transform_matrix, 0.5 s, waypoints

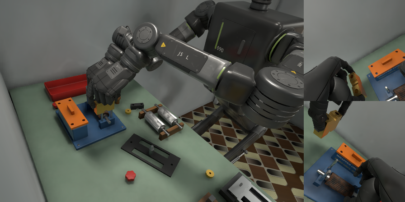R 568 -110 113, 0 -4 -100, 99 17 0, 35, tips 15 12 124, 15 81 126, 6 44 75, -10 41 66, -21 39 60. L 594 30 188, 3 -16 -99, -99 -17 0, 34, tips 15 -13 124, 15 -80 125, 7 -44 64, -10 -42 57, -22 -41 51. Base. Camera 725 467 544, -45 -66 -60, -87 47 14
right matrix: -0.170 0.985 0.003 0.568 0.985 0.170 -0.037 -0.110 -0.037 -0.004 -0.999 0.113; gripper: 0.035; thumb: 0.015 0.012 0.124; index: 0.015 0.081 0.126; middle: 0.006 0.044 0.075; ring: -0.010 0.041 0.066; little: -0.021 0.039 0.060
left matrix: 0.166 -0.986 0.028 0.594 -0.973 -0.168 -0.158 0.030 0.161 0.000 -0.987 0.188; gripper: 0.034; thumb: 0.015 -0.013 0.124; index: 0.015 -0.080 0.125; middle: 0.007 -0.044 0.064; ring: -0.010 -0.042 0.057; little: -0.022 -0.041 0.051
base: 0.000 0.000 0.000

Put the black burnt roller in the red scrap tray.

right matrix: -0.169 0.986 0.007 0.575 0.985 0.169 -0.042 -0.100 -0.042 0.000 -0.999 0.050; thumb: 0.015 0.013 0.124
left matrix: 0.165 -0.986 0.028 0.613 -0.973 -0.168 -0.159 0.076 0.162 -0.001 -0.987 0.090; gripper: 0.019; thumb: 0.016 -0.033 0.121; index: 0.016 -0.060 0.122; middle: 0.007 -0.044 0.063; ring: -0.010 -0.042 0.056; little: -0.021 -0.041 0.051
